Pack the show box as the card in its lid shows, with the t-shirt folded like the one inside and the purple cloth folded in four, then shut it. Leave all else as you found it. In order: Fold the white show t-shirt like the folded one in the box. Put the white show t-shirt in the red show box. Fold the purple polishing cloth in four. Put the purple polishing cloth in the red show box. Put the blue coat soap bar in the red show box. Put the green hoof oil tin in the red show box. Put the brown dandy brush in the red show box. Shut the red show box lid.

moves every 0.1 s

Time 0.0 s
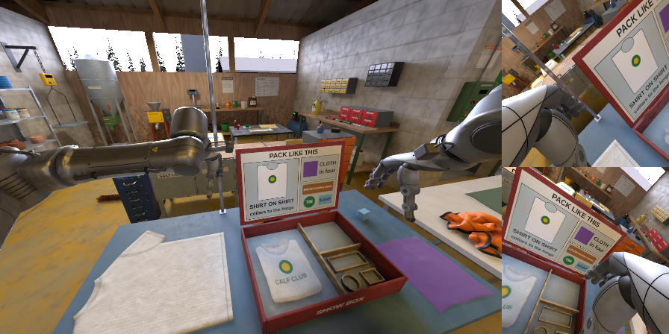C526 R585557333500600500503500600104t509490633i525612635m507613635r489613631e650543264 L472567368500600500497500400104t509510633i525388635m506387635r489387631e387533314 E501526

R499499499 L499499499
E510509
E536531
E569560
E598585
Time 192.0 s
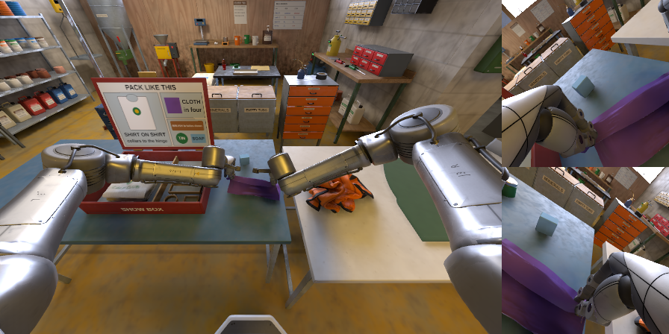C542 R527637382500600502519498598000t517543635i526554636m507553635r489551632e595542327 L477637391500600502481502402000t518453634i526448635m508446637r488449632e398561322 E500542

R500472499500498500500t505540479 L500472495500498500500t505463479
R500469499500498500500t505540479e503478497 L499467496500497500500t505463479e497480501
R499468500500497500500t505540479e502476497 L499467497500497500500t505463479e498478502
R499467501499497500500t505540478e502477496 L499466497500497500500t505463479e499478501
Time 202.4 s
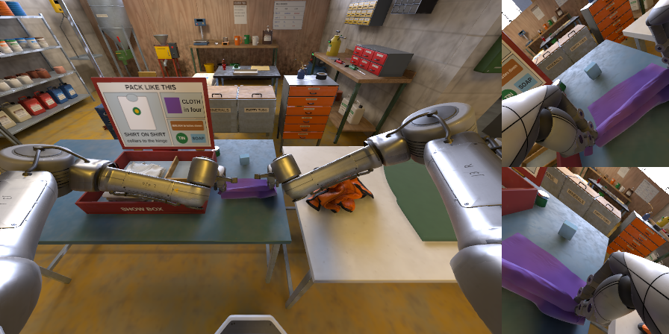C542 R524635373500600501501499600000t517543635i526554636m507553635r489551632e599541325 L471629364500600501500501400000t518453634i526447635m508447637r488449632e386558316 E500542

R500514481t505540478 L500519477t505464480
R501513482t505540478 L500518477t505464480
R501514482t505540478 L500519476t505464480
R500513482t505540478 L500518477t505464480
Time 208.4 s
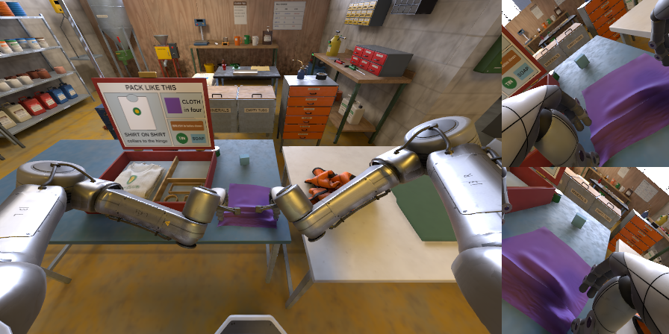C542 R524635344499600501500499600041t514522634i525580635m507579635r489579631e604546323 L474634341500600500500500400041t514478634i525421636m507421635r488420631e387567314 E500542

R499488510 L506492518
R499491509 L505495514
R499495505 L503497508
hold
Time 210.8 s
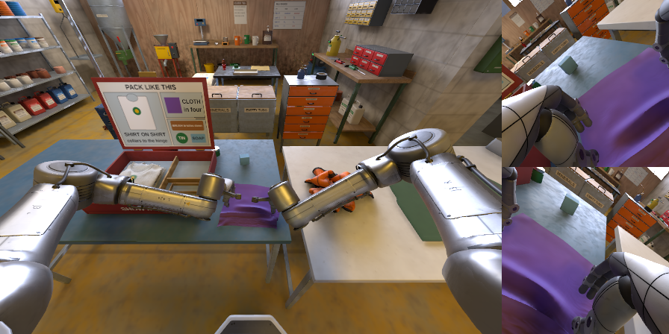C542 R525649357500600498515502599036t514525634i525577635m507577635r489578631e600555325 L477648364499600497485497401036t514475634i525423636m507423635r488423631e391569316 E500542

R500515499e495509501 L500519499
R500511499e495507501 L500513499
R500505499 L500506499
L500503498
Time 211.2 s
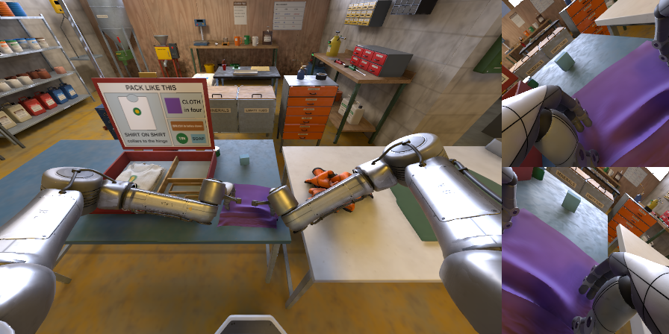C542 R525653357500600499515501599035t514525634i525576635m507576635r489578631e598558325 L477653365499600498485498401037t514476634i525423635m507423635r488423631e392574316 E500542

Rm500501501
Ri500501500
Rt500501500i500500501m500500501r500498500 Lt500499500i500502500m500501500r500502500
Rt501504500i500496500m500496500r500495500 Lt501496500i500505500m500504500r500505500
hold
Rt501504500i500495500m500496500r500495500 Lt501496500i500505500m500504500r500505500
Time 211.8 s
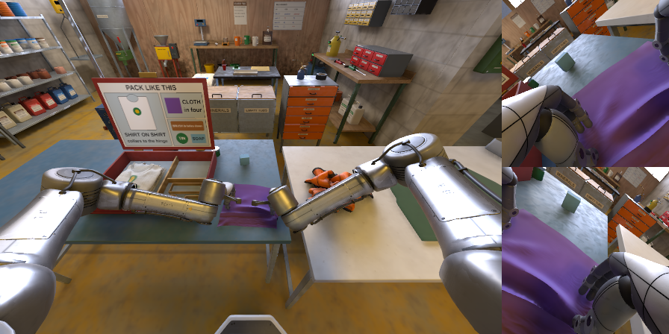C542 R525653358500600499515501599030t515527634i524574635m506573635r489574631e598558325 L477653365500600499485499401031t515472634i525426635m507426635r488427631e392574316 E500542

Rt500503500m500496500r500495500 Lt501497500i500505500m500504500r500505500
Rt500503500i500496500r500495500 Lt500497500i500505500m500504500r500505500
Rt500503500i500495500m500496500r500495500 Lt500497500i500505500m500504500r500505500
Rt501504500m500496500r500495500 Lt501497500i500505500m500504500r500505500
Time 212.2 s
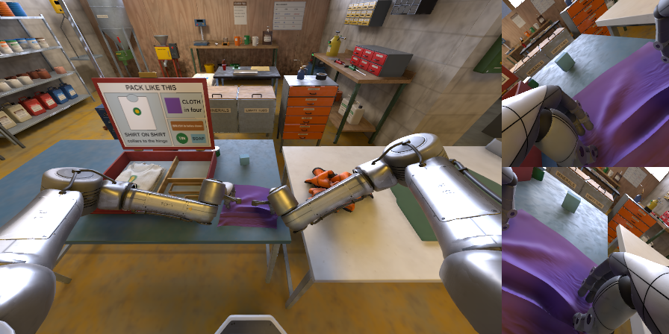C542 R525653358499600499515501599024t515530634i524570635m506569635r489568631e598558325 L477653365500600499485499401022t515469634i525431635m507430635r489433631e392574316 E500542

Ri500496500r500495500 Lt501497500i500505500m500504500r500505500
Rt501504500i500495500m500496500r500495500 Lt501497500i500505500m500504500r500505500
Rt501504500m500496500r500495500 Lt501497500i500505500m500504500r500505500
Rt501504500i500495500m500496500r500495500 Lt501496500i500505500m500504500r500505500
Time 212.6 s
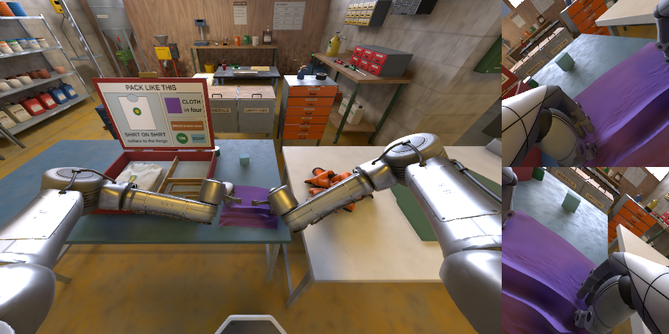C542 R525653358499600499515501599015t516534634i524565635m506564635r489561631e599558325 L477653365500600499485498401013t516465634i525437635m507435635r489439631e392574316 E500542

Rt501504500i500495500m500496500r500495500 Li500505500m500504500r500505500
Rt501504500i500495500m500496500r500495500 Lt501496500i500505500m500504500r500505500
Rt501504500i500495500m500496500r500495500 Li500505500m500504500r500505500
Rt501505500i500497500m500496500r500495500 Lt501496500i500505500m500504500r500505500
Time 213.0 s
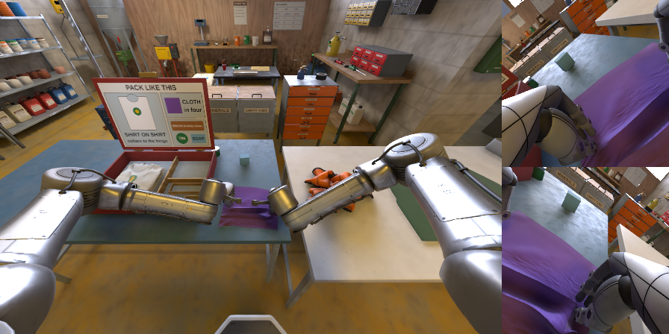C542 R525653358499600499515501599007t516537634i525560636m506560635r489555632e599558325 L477653365500600498485498401003t517461634i525443636m507441635r489445632e392574316 E500542

Rt501505500i500501500m500496500 Li500505499m500504500
Rt501506500m500496501 Lt501496500i500505499m500505500
Rt500502500m500495500 Lm500504500
Rt500501499m500494500 Lt501496500m500504500
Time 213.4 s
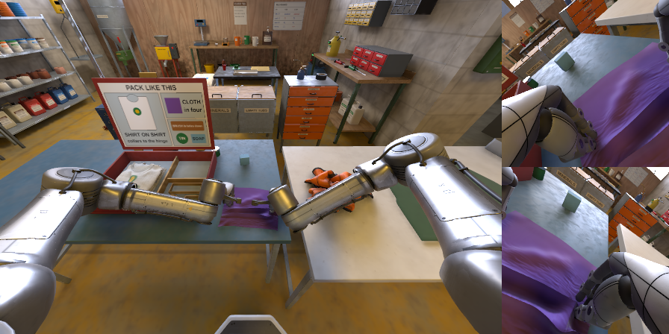C542 R525653357499600498515502599004t517539635i525561636m507556636r489552632e599557326 L477653365500600498485498401000t517459634i525447635m507445635r489449631e392574316 E500542

Rt501511497i499495499m500498499 Lt501495500m500503500
Rt503526490i498487495m499495496
Rt505539482i497480491m499492494 Lt501493500
Rt505539479i497480490m499490494 Lt501492499
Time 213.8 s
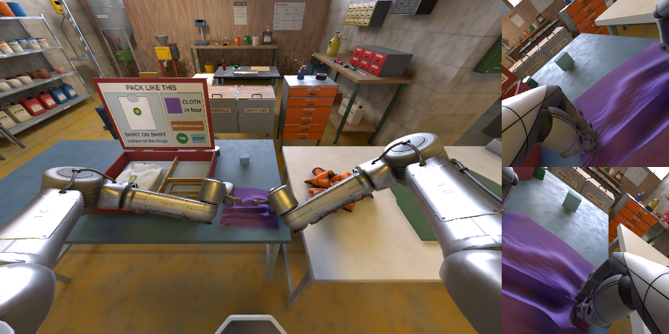C542 R525653357499600498514502599000t517542634i525558635m506555635r489552632e598558326 L477653365499600498485498401000t517457636i526447635m507448635r489449631e392573316 E500542

Rt505538480 Lt502483494i497509496m499505498
Rt505538480 Lt504469485i495517492m499509495
Rt505537480 Lt506459477i493523488m499513493
Rt505537480 Lt505461478
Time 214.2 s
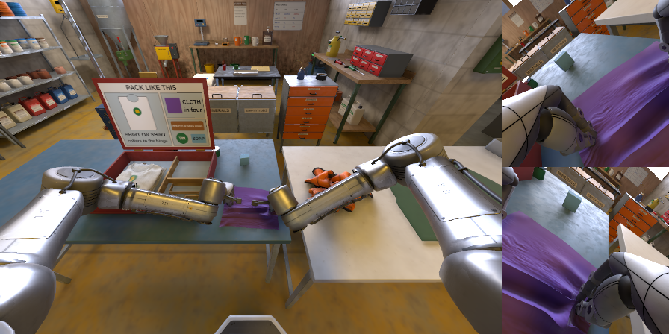C542 R525653357499600498514502599000t517544634i523558635m506555635r489552632e598558326 L477653364500600498485498401000t518453634i525446636m506451634r489449631e392574316 E500542

Rt505537480 Lt505462478m499510494
Rt505537480 Lt505464480m500505497
Rt505537480 Lt505465480m500503498
Rt505537480 Lt505465480
Rt505537480 Lt504465480
Rt505537480 Lt504465480
Rt505537480 Lt504465480
Rt505537480 Lt504465480
Rt505537480 Lt504465480
Rt505537480 Lt504465480
Rt505537480 Lt504465480
Rt505537480 Lt504465480
Rt505537480 Lt504465480
Rt505537480 Lt504465480
Rt505537480 Lt504465480
Rt505537480 Lt504465480
Rt505537480 Lt504465480
Rt505537480 Lt504465480
Rt505537480 Lt504465480
Rt505537480 Lt504465480
Rt505537480 Lt504465480
Rt505537480 Lt504465480
Rt505537480 Lt504465480
Rt505537480 Lt504465480
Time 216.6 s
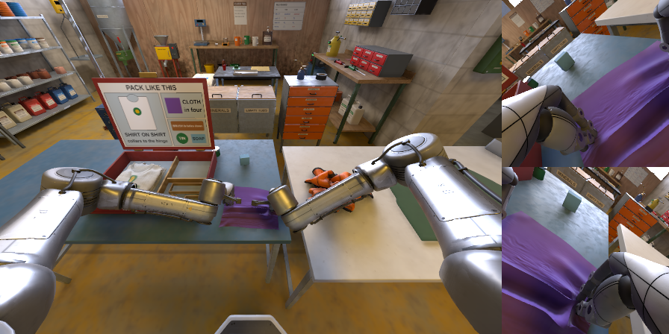C542 R525653357500600498514502599000t517544634i523559635m506555635r489552632e598558326 L477653365500600498485498401000t518450634i526445636m505457631r489449631e392574316 E500542

Rt505537480 L500497499t504465480
Rt505537480 L500492499t504465480e500492503
Rt505537480 L501491500t504466480
Rt505537480 Lt504466480
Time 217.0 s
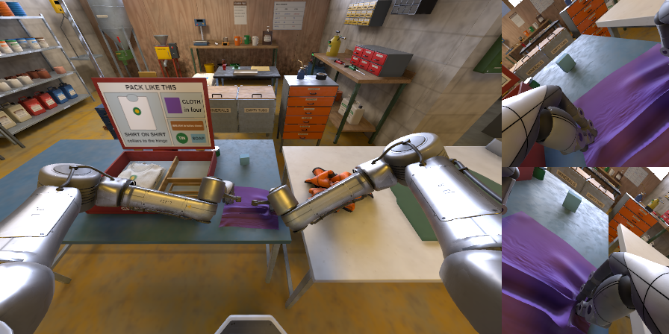C542 R525653357499600498514502599000t517544634i523558635m506555635r489552632e598557325 L477650364500600498485498401000t519449633i527444636m505457631r489449631e392571317 E500542

Rt505537480 Lt504466480
Rt505537480 Lt499505501i499500499m501488504r500496500
Rt505537480 Lt499506501i499500500
Rt505537480 Li499500500m501490504
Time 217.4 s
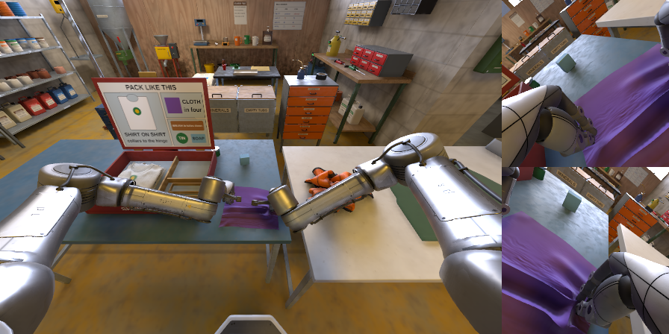C542 R525653357500600498514502599000t517544634i523558635m506555635r489552632e599557325 L477650364499600498485498401000t518451633i526442637m506452632r489445631e392571317 E500542

Rt505537480 Lt501497498i498505498m500495502
Rt505537480 L500498499t500500499i499503499m500493503r500497500
Rt505537480 L500495498501499500500t498511501i501493500m500486504r500491500
Rt505537480 L501493498501498500500t496522501i501484500m500474505r500483501
Rt505537480 L501493496501497500500t496523501i500482500m500481502r500487500
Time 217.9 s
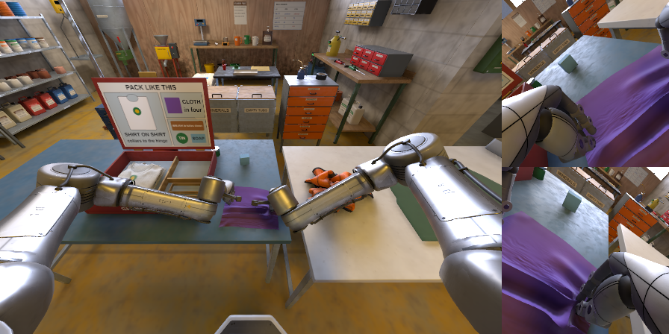C542 R525653357500600498514502599000t517544634i523559635m506555635r489552632e599557325 L477649364499600499487499401008t517461634i527436637m506437636r488436632e392571317 E500542

Rt505537480 L502494495500497500500m500487500r500490499
Rt505537480 L501496495501497500500t499506500i499495499r500494499
Rt505537480 L502498494
Rt505537480 L502500493500499500500i499500499
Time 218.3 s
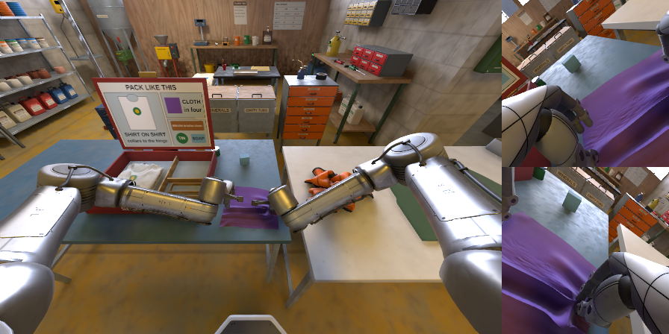C542 R525653357499600498514502599000t517544634i523558635m506555635r489552632e598557325 L477647362500600500490500400035t514475634i526424636m506425636r488425631e392571316 E500542

Rt505537480 L502502493t500499500
Rt505537480 L501503495
Rt505537480 L501504496i500501500
Rt505537480 L501504498
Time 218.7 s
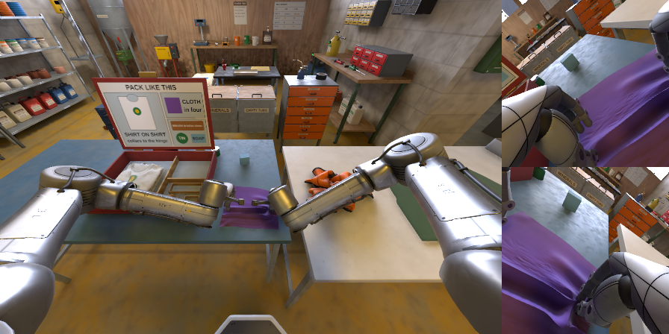C542 R525653357500600498514502599000t517544634i523559635m506555635r489552632e599557325 L478648360500600499491499400034t514475634i525424635m506424636r488424631e392573316 E500542

Rt505537480 L500505500
Rt505537480 L500506500
Rt505537480 L500508499
Rt505537480 L500508499
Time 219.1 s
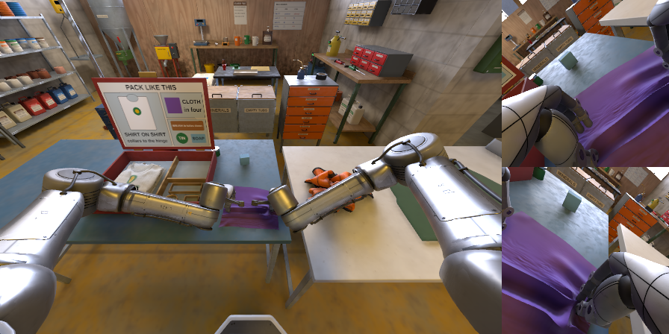C542 R525653357500600498514502599000t517544634i523559635m506555635r489552632e599557325 L478651360500600499491499400034t514475634i525425635m506424636r488424631e392575316 E500542

Rt505537480 L500507499e502502500
Rt505537480 L500505500
Rt505537480 L501504499m501500500
Rt505537480
